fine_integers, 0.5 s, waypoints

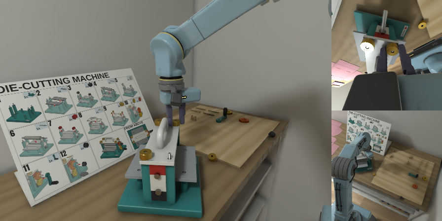R 540 92 143, 0 1 -100, -51 -86 0, 24. Base. Camera 227 464 336, 63 -70 -32, -75 -66 -3
54018,9188,14303,-30238,8369,64,2362,0,0,0

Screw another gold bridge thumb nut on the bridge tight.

54513,8024,14303,-21323,23041,8,1508,3,57,-1
